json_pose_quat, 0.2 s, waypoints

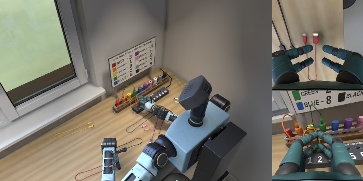R 574 -104 86, 98 2 -17, -1 -99 -16, 0, tips 18 -5 131, 19 6 132, -19 9 131, -19 -7 131. L 312 332 41, 0 0 -100, -96 28 0, 20, tips 19 18 109, 19 -18 109, -19 -18 109, -19 18 109. Base. Camera -286 624 1294, 56 -44 -70, -64 -77 -2
{"right": {"position": [0.574, -0.104, 0.086], "rotation": [0.060, -0.765, 0.054, -0.639], "gripper": 0.000, "thumb": [0.018, -0.005, 0.131], "index": [0.019, 0.006, 0.132], "middle": [-0.019, 0.009, 0.131], "ring": [-0.019, -0.007, 0.131]}, "left": {"position": [0.312, 0.332, 0.041], "rotation": [0.000, 0.599, -0.801, 0.000], "gripper": 0.020, "thumb": [0.019, 0.018, 0.109], "index": [0.019, -0.018, 0.109], "middle": [-0.019, -0.018, 0.109], "ring": [-0.019, 0.018, 0.109]}, "base": [0.000, 0.000, 0.000]}

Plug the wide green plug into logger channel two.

{"right": {"thumb": [0.018, 0.008, 0.125], "index": [0.019, -0.014, 0.122], "middle": [-0.019, -0.008, 0.123], "ring": [-0.019, 0.011, 0.122]}, "left": {"gripper": 0.019, "middle": [-0.019, -0.017, 0.109]}}
